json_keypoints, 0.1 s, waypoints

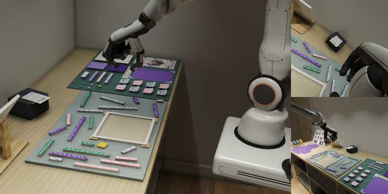R 591 -68 235, -2 -1 -100, 100 9 -2, 28, tips 23 29 163, 24 94 157, 8 62 105, -14 57 94, -30 55 85. Base. Camera 101 1226 782, 26 -86 -43, -95 -32 6
{"arm": {"points": [592.9, -66.9, 355.4, 567.1, -70.1, 235.9, 614.8, -65.8, 235.0], "thumb": [22.7, 28.8, 163.3], "index": [24.1, 94.2, 156.9], "middle": [8.4, 61.8, 105.0], "ring": [-13.8, 57.1, 94.0], "little": [-30.0, 55.3, 85.0]}, "base": [0.0, 0.0, 0.000]}

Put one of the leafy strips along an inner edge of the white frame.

{"arm": {"points": [687.3, 28.8, 334.6, 670.4, 26.6, 214.7, 702.7, 29.8, 214.5], "thumb": [24.9, 42.0, 154.8], "index": [24.9, 89.7, 156.0], "middle": [8.3, 62.0, 105.1], "ring": [-14.2, 56.5, 94.7], "little": [-29.8, 55.3, 84.6]}, "base": [0.0, 0.7, 0.000]}
